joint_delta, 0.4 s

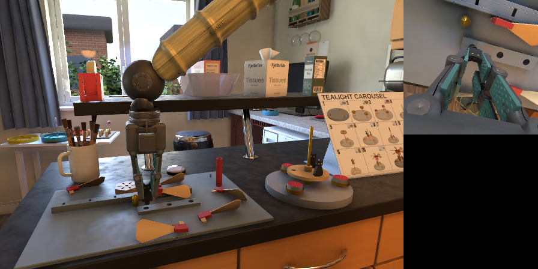R joints 122 20 39 99 120 51 82, 764 -77 78, 2 1 -100, -45 -89 -2, 17. Torso joints 713. Base. Camera 293 205 311, 70 -68 -21, -69 -72 0

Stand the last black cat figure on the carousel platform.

R570542430548545510693483 B500500500
